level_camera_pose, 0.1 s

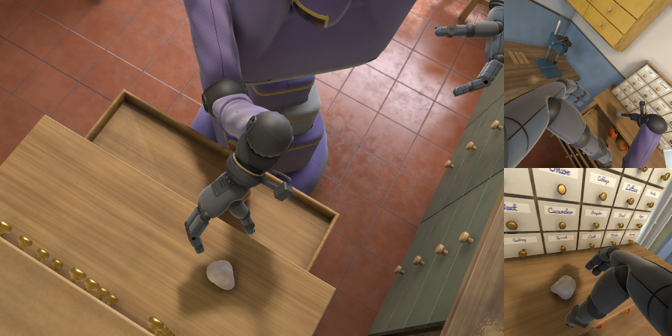R 25 860 207, 15 87 -47, -96 0 -29, 75, tips 17 -5 105, 26 86 106, 7 86 106. L 392 696 469, -91 32 -26, -36 -32 88, 83, tips 17 11 104, 26 -92 107, 7 -92 107. Camera 1074, 8 93 36, 100 -9 0
R506715302515587453404500471075t500500500i500500500m500500500 L598674367409532474464468588083t500500500i500500500m500500500

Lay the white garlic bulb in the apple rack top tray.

R506716301515587453404500471075
